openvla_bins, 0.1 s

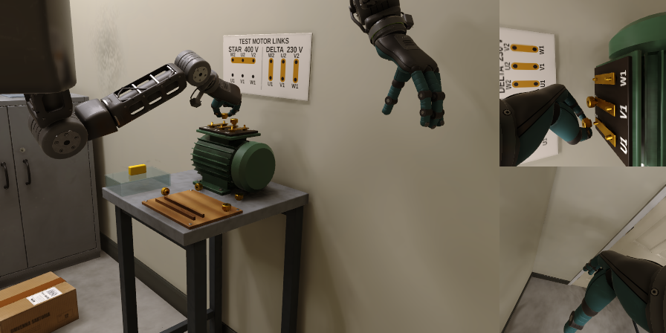R 285 -94 734, 0 95 30, 41 27 -87, 96, tips 15 -12 123, 21 106 124, 4 106 125, -13 107 122. L -74 -159 1237, -17 42 89, -98 5 -21, 7, tips 17 -31 124, 16 -61 126, 7 -45 63, -11 -43 56. Base. Camera 370, 2 -97 -26

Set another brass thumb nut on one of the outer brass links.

128 128 128 128 128 128 255 128 128 128 128 128 128 128 128 128 128 128 128 128 128 128 128 128 128 0 128 128 128 128 128 128 128 128 128 128 128 128 128 128 128
